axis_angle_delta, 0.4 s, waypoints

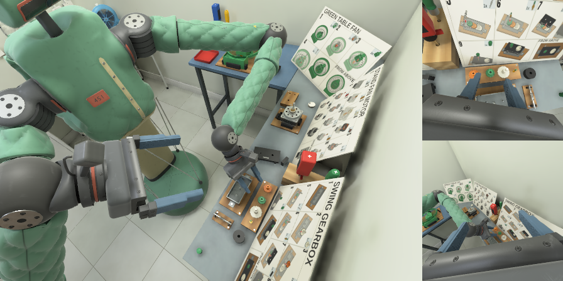R 695 -62 523, 38 79 -48, 90 -43 0, 110. L 715 110 120, 60 -10 -79, -17 -99 0, 51. Camera 880 -112 824, -49 32 -81, 73 65 -18

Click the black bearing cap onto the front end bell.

right position: 0.0 -0.2 0.0
left position: 4.4 -15.1 -2.7; rotation: 0.00 -0.02 -1.00 10.7
